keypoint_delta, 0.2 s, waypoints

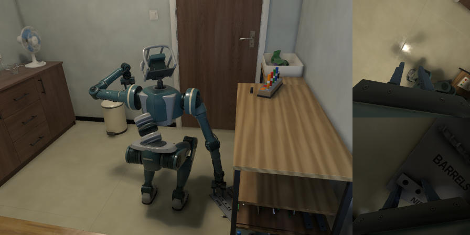R 256 1463 1514, -1 100 1, 97 1 -23, 53. L -421 749 1978, 0 100 9, 100 0 6, 36. Base. Camera 1486, -2 45 89, 100 5 0

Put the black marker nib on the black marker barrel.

R496501493553501489448499508 L500500500 B500500500
